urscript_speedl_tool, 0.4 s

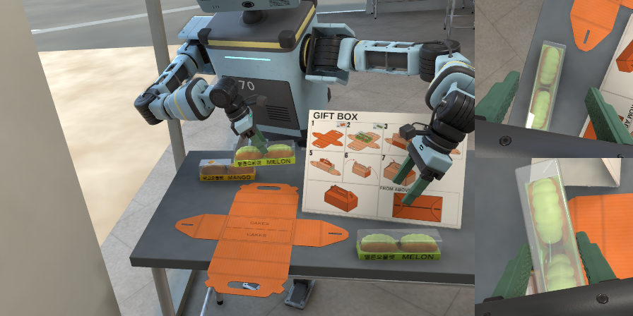R 30 575 1137, 50 87 -2, -3 0 -100, 50. L 334 540 794, -45 89 5, 9 -1 100, 75. Base. Camera 732, -4 47 88, 100 9 0

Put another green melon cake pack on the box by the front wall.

speedl(in_tool([0.000, 0.000, 0.000, 0.00, 0.00, 0.00]), a=5) # right
rq_move(153) # right
speedl(in_tool([-0.115, -0.004, 0.215, 0.00, -0.09, 0.00]), a=5) # left
rq_move(81) # left
set_base([0.000, 0.000, 0.000])
